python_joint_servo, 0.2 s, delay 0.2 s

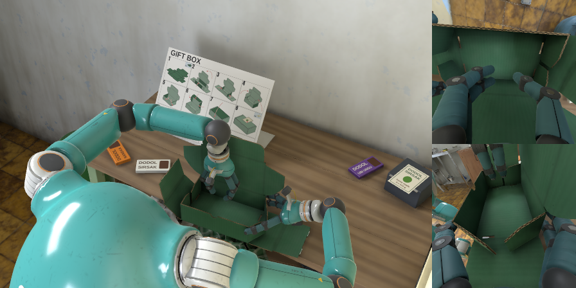R joints 54 58 -31 85 128 -75 12, 479 -148 811, -18 90 -40, 98 14 -12, 126, tips 0 -87 138, 12 78 143, -12 71 147. L joints 105 33 -66 98 82 -96 4, 458 -31 859, 4 -1 -100, -13 99 -2, 31, tips 0 24 146, 12 -24 146, -12 -23 146. Torso joints 396. Base. Camera -532 -623 2032, 65 40 -65, 52 -85 0
right.servo_j([0.942, 1.015, -0.545, 1.488, 2.241, -1.303, 0.205])
right.gripper.move(0.126)
right.move_thumb(0.000, -0.087, 0.138)
right.move_index(0.012, 0.078, 0.143)
right.move_middle(-0.012, 0.071, 0.147)
left.servo_j([1.824, 0.569, -1.158, 1.714, 1.431, -1.669, 0.076])
left.gripper.move(0.031)
left.move_thumb(0.000, 0.024, 0.146)
left.move_index(0.012, -0.024, 0.146)
left.move_middle(-0.012, -0.023, 0.146)
torso.move(0.396)
base.move(0.000, 0.000, 0.000)

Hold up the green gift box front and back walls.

right.servo_j([0.909, 1.041, -0.546, 1.557, 2.241, -1.223, 0.239])
right.gripper.move(0.125)
right.move_thumb(0.000, -0.074, 0.145)
right.move_index(0.012, 0.070, 0.148)
right.move_middle(-0.012, 0.056, 0.150)
left.servo_j([1.730, 0.897, -0.991, 2.041, 1.550, -1.573, 0.050])
left.move_index(0.012, -0.023, 0.146)
